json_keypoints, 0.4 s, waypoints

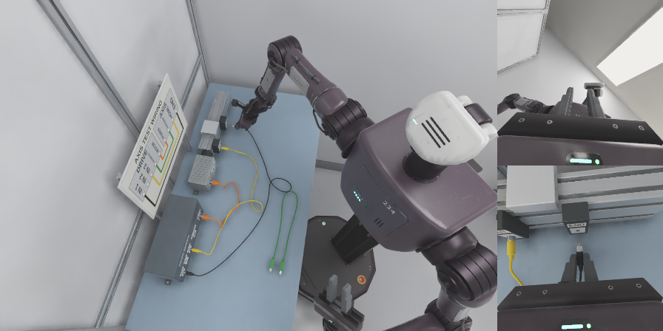R 206 -690 901, 37 -32 -87, -65 -76 0, 12. L 326 118 1396, -21 -52 83, -31 84 45, 24. Base. Camera 510 94 2149, -18 -41 -90, -88 47 -4
{"right": {"points": [161.8, -651.5, 1006.0, 216.5, -677.6, 901.2, 195.9, -701.7, 901.3]}, "left": {"points": [350.7, 179.8, 1296.1, 319.0, 136.2, 1405.5, 332.7, 98.9, 1385.6]}, "base": [0.0, 0.0, 0.000]}

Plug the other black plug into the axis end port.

{"right": {"points": [165.1, -654.6, 1007.9, 216.2, -685.2, 903.2, 203.2, -700.4, 903.2]}, "left": {"points": [350.3, 180.1, 1296.0, 318.6, 136.6, 1405.5, 332.3, 99.3, 1385.7]}}
